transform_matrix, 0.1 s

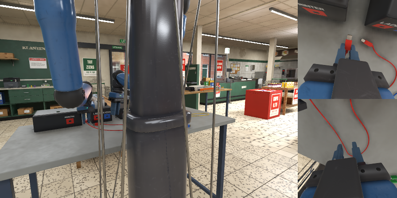R 454 -58 98, -2 17 -99, 62 -77 -14, 28. L 546 96 48, 34 -1 -94, 0 -100 1, 16. Base. Camera -471 221 320, 86 -48 -15, -49 -87 -1
right matrix: 0.786 0.618 -0.018 0.454 0.612 -0.773 0.166 -0.058 0.088 -0.141 -0.986 0.098; gripper: 0.028
left matrix: 0.940 -0.003 0.340 0.546 0.001 -1.000 -0.011 0.096 0.340 0.010 -0.940 0.048; gripper: 0.016
base: 0.000 0.000 0.000

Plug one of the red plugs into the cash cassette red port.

right matrix: 0.728 0.684 0.041 0.452 0.678 -0.728 0.099 -0.066 0.098 -0.044 -0.994 0.098
left matrix: 0.941 -0.002 0.339 0.557 -0.001 -1.000 -0.004 0.101 0.339 0.004 -0.941 0.045; gripper: 0.000
